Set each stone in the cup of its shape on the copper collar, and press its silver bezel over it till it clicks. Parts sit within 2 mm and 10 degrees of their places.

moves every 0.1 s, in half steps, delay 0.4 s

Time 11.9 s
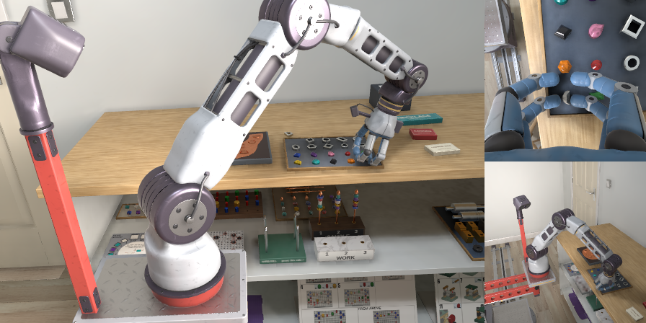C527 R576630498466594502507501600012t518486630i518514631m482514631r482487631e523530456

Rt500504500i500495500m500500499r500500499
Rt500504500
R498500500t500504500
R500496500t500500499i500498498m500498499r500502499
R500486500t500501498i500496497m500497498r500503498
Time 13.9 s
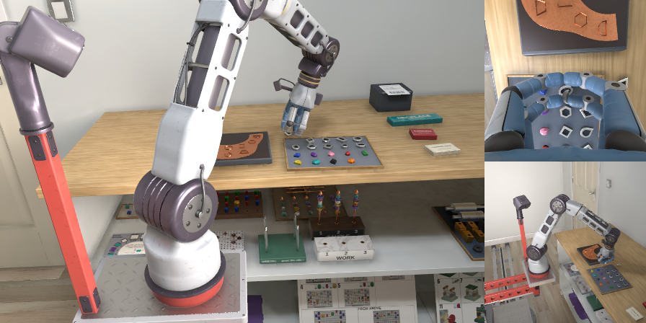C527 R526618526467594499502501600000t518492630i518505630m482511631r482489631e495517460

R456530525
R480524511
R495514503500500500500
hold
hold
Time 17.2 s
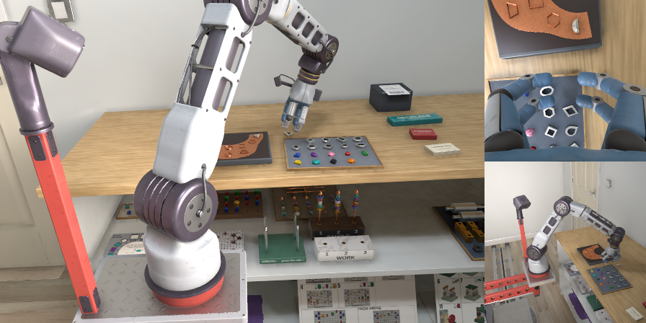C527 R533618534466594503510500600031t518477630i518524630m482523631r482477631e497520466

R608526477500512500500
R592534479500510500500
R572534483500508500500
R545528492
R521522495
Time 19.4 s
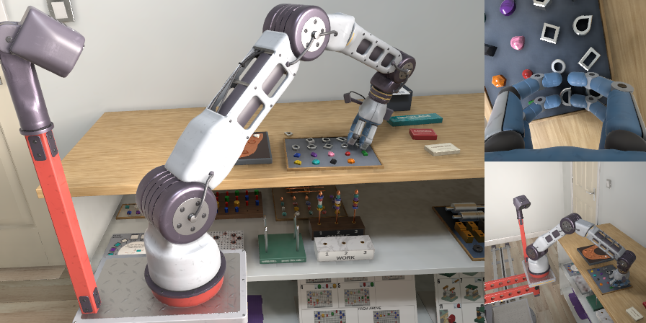C527 R578630523467594508525500597006t518489630i518511630m482515631r482486631e526538467

R473462506500498500500t500503499m500490495r500510495
R444458513500494500500i500497499m500489495r500511495
R416462520500490500500t500502499i500497499m500488494r500512494
R399472524500490500500t500502499i500497498r500513493
R391484525500490500500t500502499i500497498m500487493
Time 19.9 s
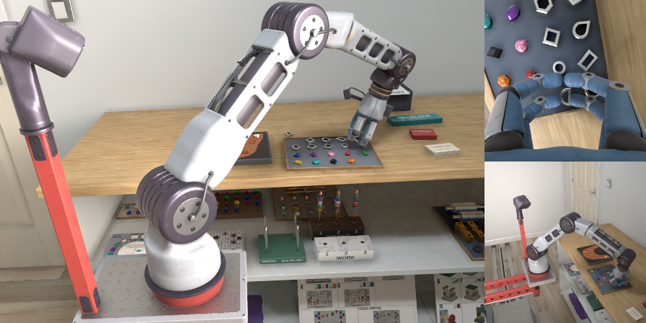C527 R577626523467594508525500597000t518490628i518506627m482514631r482486631e525537466

R389494524500490500500t500499501i500502501m500493496r500508496
R389498524500490502500t500497502i500504503m500495498r500506498
R389498526500490502500i500504502r500506497
R389500526500490500500t500501500i500499500m500491496r500509496
R391500525500488500500t500504498i500495497m500488494r500512493
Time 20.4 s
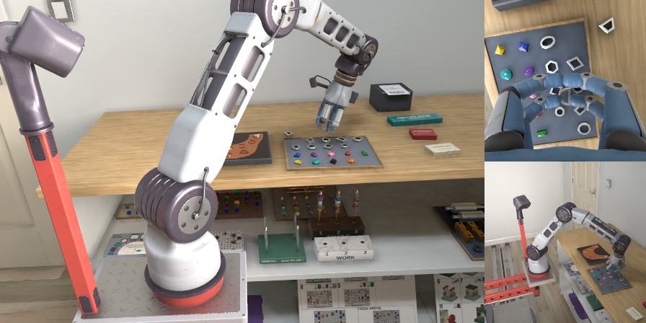C527 R551619530467594505516500599000t518491628i518504627m482514631r482486632e510526466

R391500525500488502500i500494496m500487493r500513492
R393500525500490502500i500497498m500488494r500512493
R406510520500492502500t500499500i500501500m500491495r500509495
R427520515500494502500t500497501i500504502m500495497r500506497
R457522510500496500500
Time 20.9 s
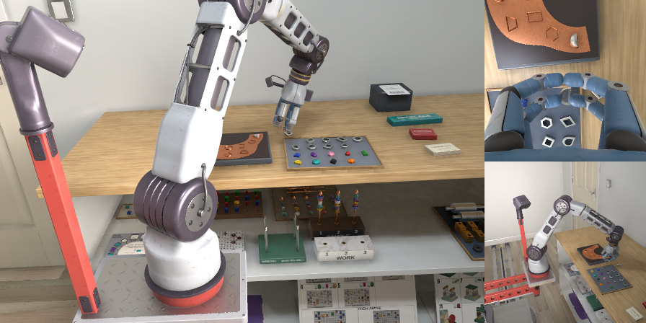C527 R521619537467594502506500600000t518491628i518505627m482514632r482486632e494519466

R481518505500498500500t500499500i500500501m500492495r500509495
R494510501t500503499i500495498m500488494r500512494
Rt500505498i500493496m500487493r500514492
R500500500t500504498
Rt500500499i500499499m500489494r500511494
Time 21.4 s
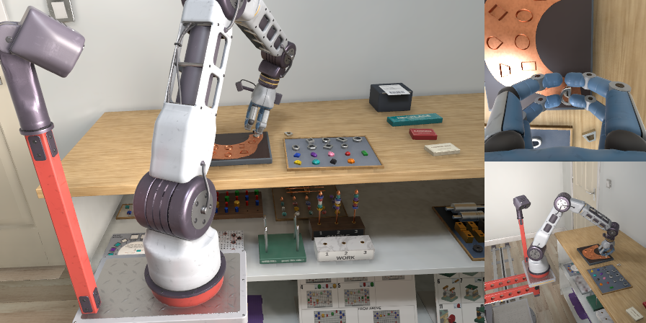C527 R501623542466594500500500600003t518489629i518508629m482514631r482486632e485517468

Rt500497501i500504502m500495497r500506497
R500502500499498496500
R500506500496498493500t500499501i500502501m500493497r500507496
R498510500t500502499i500497498m500490494r500510494
R500512500t500504498i500494496m500487493r500513492
R500512500t500504498i500494497m500486493
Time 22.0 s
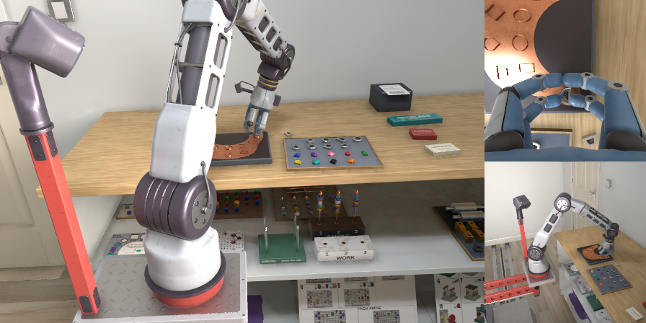C527 R501623542466594500499500600000t518490628i518506628m482514631r482486632e485518469

R500514500
R500518500t500498501i500502502m500492497r500508496
R500524500t500497502i500505503m500495498r500506498
Ri500504502
Rt500501499i500499499m500491497r500510496
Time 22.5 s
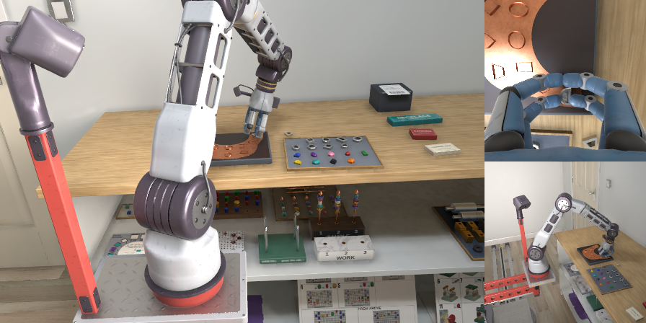C527 R501626542469595498499502600000t518492628i518504627m482514631r482486631e485518470

R500500500t500505497i500493496m500487495r500514494
R500488500i500492495m500485494r500515494
R500488500r500515493
R500492500t500499501i500501501m500491496r500510496
Rt500497502i500505502m500495497r500506497
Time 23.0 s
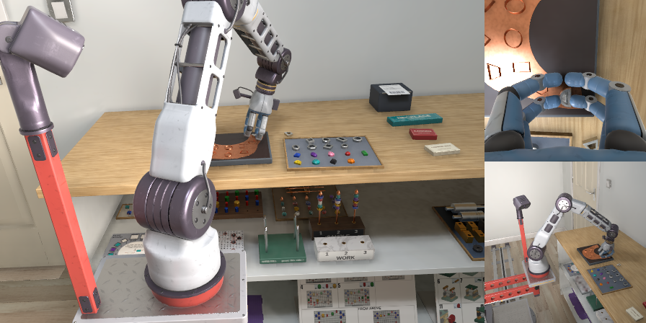C527 R501627542470595498499502600000t518491628i518505627m482514630r482485630e485518470

hold
Rt500497502i500507503m500498499r500502498
R500500500t500494501i500509502m500502498r500498497
Rt500491501i500511502m500506498r500494497
R500494500t500490501i500511501m500511498r500489498
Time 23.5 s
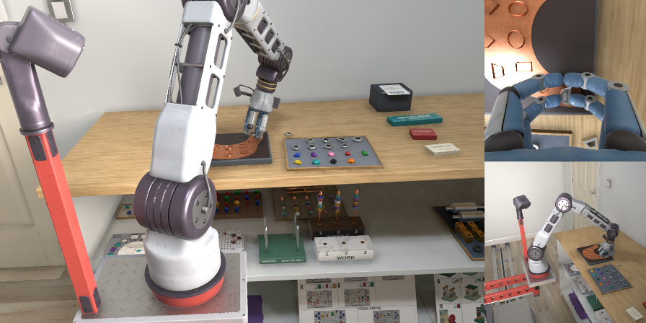C527 R501626542469595498499502600002t518489629i518508628m482514632r482486632e485518470

R503482497500498500500t500493500i500508500m500509500r500491500
R523468484500494500500t500496500m500505501r500495501
R546462469500490500500r500499501
R569472453500486502500
R585488443500484502500
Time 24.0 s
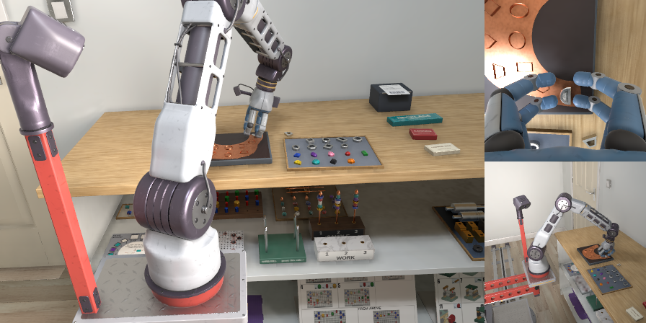C527 R501624542469595498498502600027t518478631i518521631m482523630r482477630e485518469

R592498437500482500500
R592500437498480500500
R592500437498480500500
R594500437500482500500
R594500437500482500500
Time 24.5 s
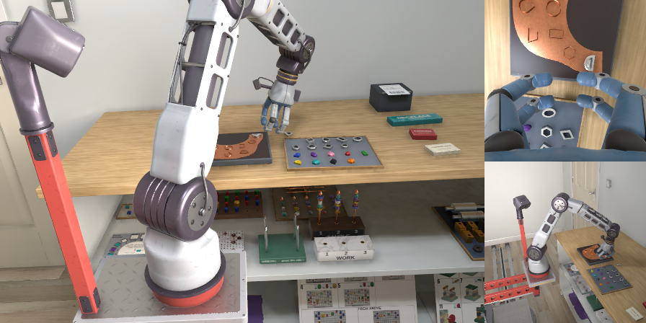C527 R518618530468595495487501599031t518476631i518523631m482524631r482476630e489516464

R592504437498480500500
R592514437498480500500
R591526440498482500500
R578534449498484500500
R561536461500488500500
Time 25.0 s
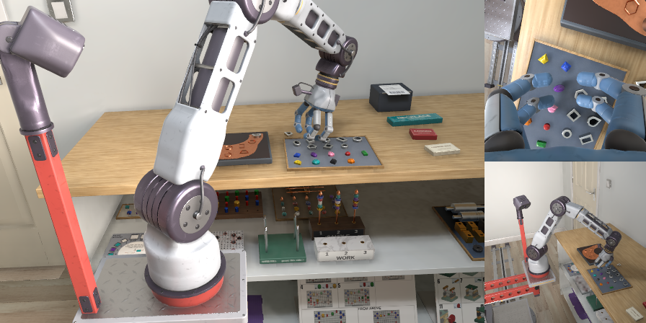C527 R543618512469594490469500595031t518476631i518523631m482524631r482476630e500518459

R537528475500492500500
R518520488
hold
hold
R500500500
